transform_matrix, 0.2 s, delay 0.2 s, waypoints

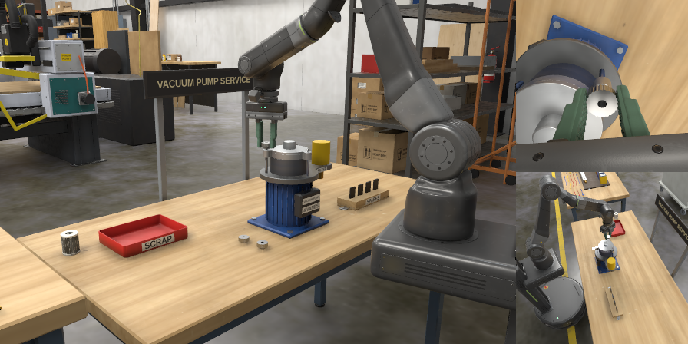R 569 -127 253, 0 0 -100, 98 20 0, 28. Base. Camera -97 1036 514, 50 -83 -25, -86 -51 0
matrix: -0.203 0.979 -0.001 0.569 0.979 0.203 0.005 -0.127 0.005 0.000 -1.000 0.253; gripper: 0.028
base: 0.000 0.000 0.000

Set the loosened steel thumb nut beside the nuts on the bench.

matrix: -0.889 0.458 -0.001 0.568 0.458 0.889 -0.003 -0.129 0.000 -0.003 -1.000 0.257; gripper: 0.019
